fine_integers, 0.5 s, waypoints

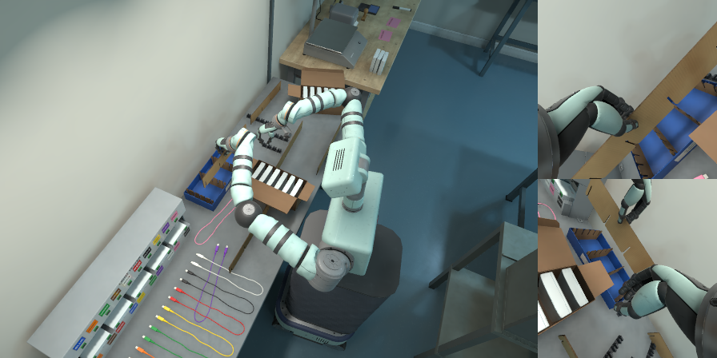R 446 -301 221, 0 0 -100, 98 17 0, 13, tips 13 26 105, 20 52 105, 6 52 106. L 582 -161 245, 11 -4 -99, -97 23 -12, 0, tips 13 -33 104, 20 -45 106, 6 -44 105. Base. Camera 156 661 1348, 15 -56 -81, -95 -31 3
44563,-30119,22086,20189,24055,61,1325,1283,2638,10467,1998,5217,10510,571,5228,10555,58168,-16136,24546,-19051,24126,-1496,0,1260,-3337,10396,1952,-4532,10567,573,-4421,10540,0,0,0

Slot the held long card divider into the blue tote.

44577,-30064,22093,20184,24060,62,1372,1212,2606,10470,1996,5224,10509,569,5302,10570,58424,-17670,14102,-19034,24122,-1599,28,1218,-4148,10098,1921,-4184,10409,528,-3981,10321,1,-2,0
